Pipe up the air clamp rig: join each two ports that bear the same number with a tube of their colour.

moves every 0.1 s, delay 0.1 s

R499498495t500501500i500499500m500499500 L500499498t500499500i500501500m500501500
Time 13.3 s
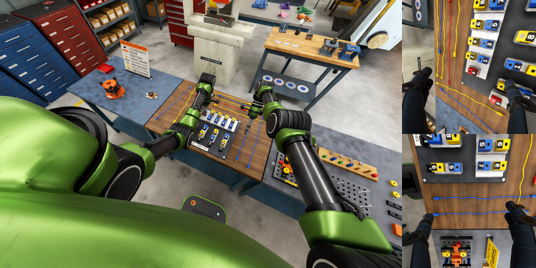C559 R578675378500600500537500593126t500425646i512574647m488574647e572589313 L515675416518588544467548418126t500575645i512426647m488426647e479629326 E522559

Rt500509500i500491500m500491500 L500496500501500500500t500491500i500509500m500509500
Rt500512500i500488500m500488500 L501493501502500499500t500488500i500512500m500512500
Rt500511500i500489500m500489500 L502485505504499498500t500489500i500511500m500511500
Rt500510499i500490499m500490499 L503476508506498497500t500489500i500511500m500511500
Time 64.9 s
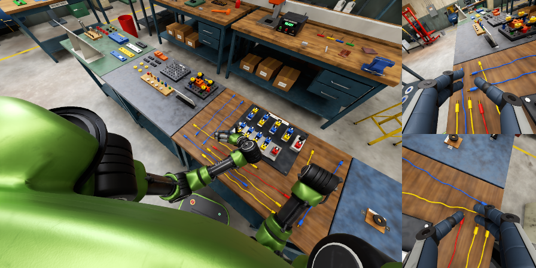C559 R624658273544583465470476408018t500482645i512517647m488517647e551655217 L526658349429544555570538560018t500518645i512483646m488483646e476652276 E522559

R499526499e500527500 L499526499e500527500
R499525499e501527501 L499526500e500527500
R499526499e501527501 L499526500e500527500
R499526500e500527500 L499526500e500527500
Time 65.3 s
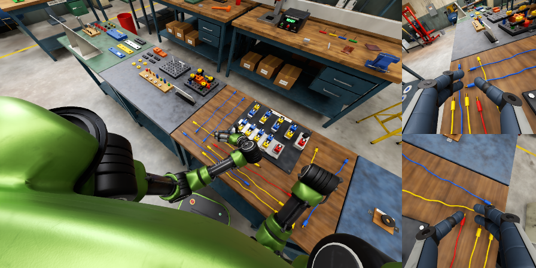C559 R624658273544583465470476408018t500482645i512517647m488517647e551655217 L526658349429544555570538560018t500518645i512483646m488483646e476652276 E522559

R499526500e500527500 L499526499e500527500
R498526500e500527500 L499526499e500527500
R498524499e501527502 L499524499e501527500
R499519499e503527504 L499519499e502526501
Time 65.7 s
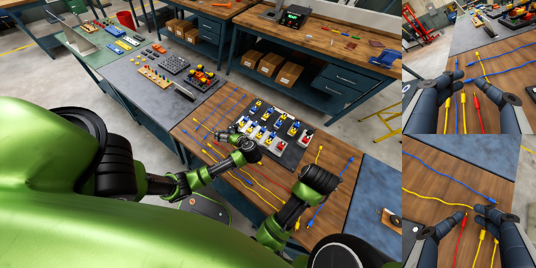C559 R624658273544583465470476408018t500482645i512517647m488517647e551653218 L526658349429544555570538560018t500518645i512483646m488483646e476651276 E522559

R499513499e503520504 L499513499e502519501
hold
hold
hold
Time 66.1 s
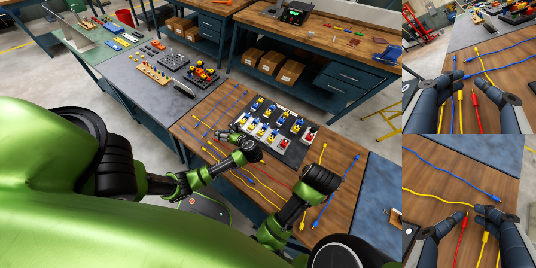C559 R624656273544583465470476408018t500482645i512517647m488517647e552654218 L526656349429544555570538560018t500518645i512483646m488483646e477651276 E522559

hold
L499502497
L500504494
L500509491
L500514489500499500500
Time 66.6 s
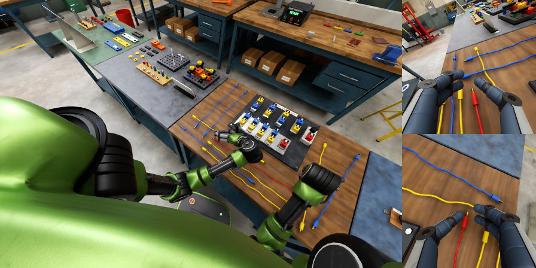C559 R624656273544583465470476408018t500482645i512517647m488517647e552654218 L526656349429544555570538560018t500518645i512483646m488483646e477651276 E522559

L500518491
L500520495
L500517498
L499513499
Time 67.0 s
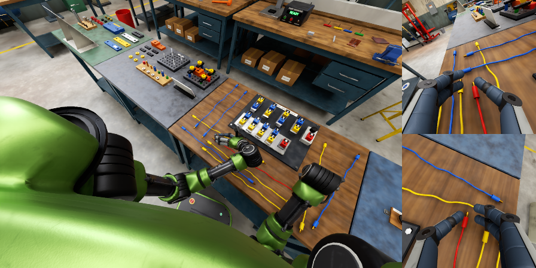C559 R624656273544583465470476408018t500482645i512517647m488517647e552654218 L527662346429544555570538561018t500518645i512483646m488483646e476651275 E522559

hold
hold
hold
hold
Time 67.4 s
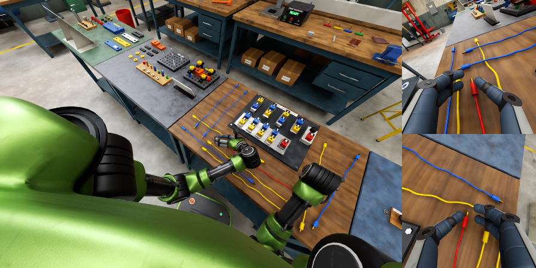C559 R624656273544583465470476408018t500482645i512517647m488517647e551654218 L527665345429544555570538561018t500518645i512483646m488483646e475652275 E522559

L500503500
L500507500t500494498i500504499m500504499
L501512500t500499500i500501500m500501500
L501514499t500493497i500506498m500506498
L500514499t500502501i500499501m500499501
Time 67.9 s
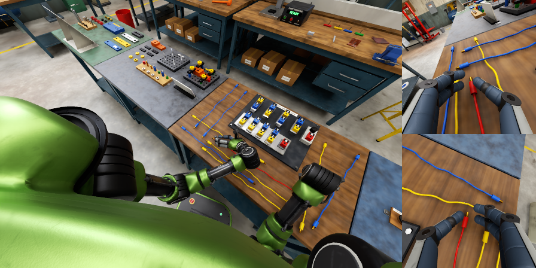C559 R624656273544583465470476408018t500482645i512517647m488517647e552654218 L527667346429544555570538561013t500515644i512485646m488485646e475652275 E522559

L500513499
L499511499
L499510499i500499500m500499500
L499508499
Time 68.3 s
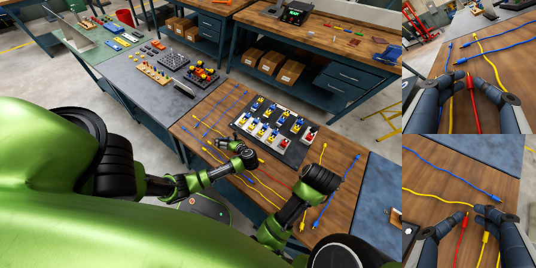C559 R624656273544583465470476408018t500482645i512517647m488517647e552654218 L527672345429544555570538561015t500516645i512484647m488484647e474652275 E522559

L499507500
hold
hold
hold
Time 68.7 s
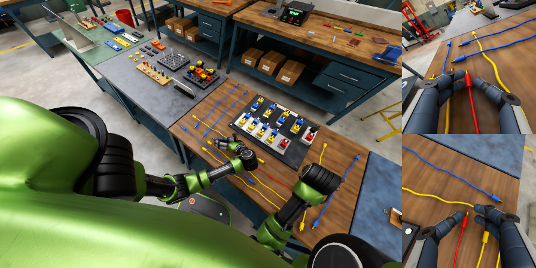C559 R624656273544583465470476408018t500482645i512517647m488517647e552654219 L527673346429544555570538561014t500515645i512484646m488484646e474652275 E522559

Lt500498501i500504500m500504500
Lt500497501i500505500m500505500
hold
L497503499t500502501i500505500m500500499
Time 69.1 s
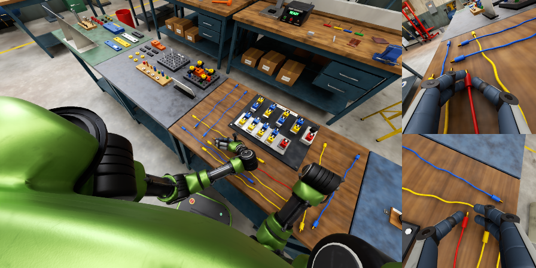C559 R624656273544583465470476408018t500482645i512517647m488517647e551654219 L528674346429544555570537561009t500513645i512487647m488486647e474652275 E522559

Li500505500m500500499
Li500505500
Li500505500
Lt500495498i500504498m500505498
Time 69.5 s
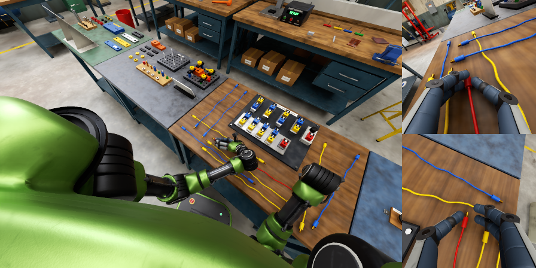C559 R624656273544583465470476408018t500482645i512517647m488517647e552654219 L528674346429544555570537561006t500512645i512493647m488485646e474652275 E522559

Lt500483491i500512493m500515494
Lt500473484i500520488m500523489
Lt500473483i500519488m500526487
Lt500476485i500515491m500527487
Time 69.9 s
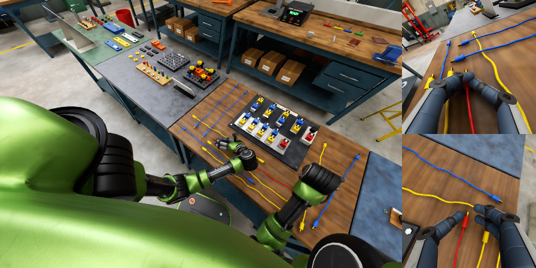C559 R624656273544583465470476408018t500482645i512517647m488517647e552654219 L527674346429544555570538561000t500507642i512502642m488486646e474652275 E522559

Lt500477486
Lm500528486
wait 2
L498501499
L498498499
L498494499
R499499500498500498500 L497486499498500497500
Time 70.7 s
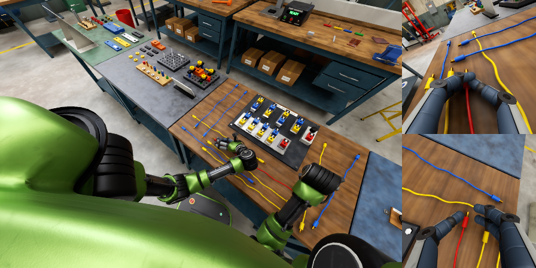C559 R624656273544583465470476408018t500482645i512517647m488517647e551654218 L527674346429544555570538561000t500506642i512503642m488486646e474652275 E522559

R499499500496500496500 L497478498496500495500t500482491i500509495m500525488
R498500500493500492500 L496475497493500491500t500488495i500505497m500520491
R497501500490500488500 L495476495490500487500t500494498i500501499m500516493
R496502501488500485500 L494480495488501484500i500501500m500515494
